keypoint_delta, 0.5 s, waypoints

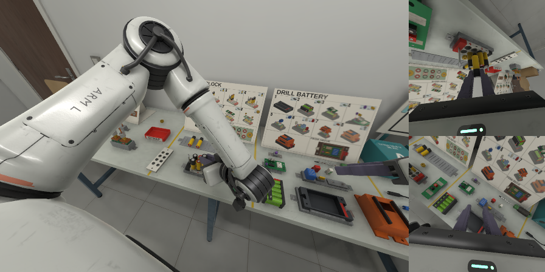R 423 333 245, -12 82 56, 98 0 21, 36. L 5 400 344, -38 57 73, -89 0 -46, 20. Base. Head 27 40. Camera 515, 0 64 77, 100 0 0

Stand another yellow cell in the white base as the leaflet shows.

R500500500 L500515499518502510482501492 E499500
